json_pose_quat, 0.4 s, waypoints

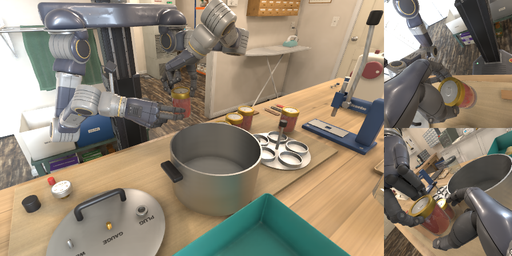R 433 -8 176, -24 91 -34, 97 25 0, 83, tips 15 -2 124, 24 96 125, 6 97 125, -10 41 62, -21 40 56. L 427 38 223, 0 0 -100, 83 56 0, 58, tips 12 -10 124, 25 -82 125, 7 -83 126, -10 -43 56, -22 -42 51. Base. Camera 966 -279 450, -72 48 -50, 55 83 0
{"right": {"position": [0.433, -0.008, 0.176], "rotation": [0.454, -0.501, -0.648, -0.349], "gripper": 0.083, "thumb": [0.015, -0.002, 0.124], "index": [0.024, 0.096, 0.125], "middle": [0.006, 0.097, 0.125], "ring": [-0.010, 0.041, 0.062], "little": [-0.021, 0.040, 0.056]}, "left": {"position": [0.427, 0.038, 0.223], "rotation": [0.003, -0.469, -0.883, -0.001], "gripper": 0.058, "thumb": [0.012, -0.010, 0.124], "index": [0.025, -0.082, 0.125], "middle": [0.007, -0.083, 0.126], "ring": [-0.010, -0.043, 0.056], "little": [-0.022, -0.042, 0.051]}, "base": [0.000, 0.000, 0.000]}

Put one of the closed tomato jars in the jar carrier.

{"right": {"position": [0.442, -0.094, 0.186], "rotation": [0.455, -0.501, -0.648, -0.349], "gripper": 0.080, "thumb": [0.015, -0.001, 0.124], "index": [0.024, 0.094, 0.125], "middle": [0.006, 0.094, 0.125], "ring": [-0.010, 0.041, 0.065], "little": [-0.022, 0.040, 0.059]}, "left": {"position": [0.467, 0.116, 0.236], "rotation": [0.001, -0.224, -0.975, -0.003], "gripper": 0.043, "thumb": [0.014, -0.030, 0.122], "index": [0.024, -0.073, 0.124], "middle": [0.007, -0.071, 0.124], "ring": [-0.011, -0.044, 0.055]}}
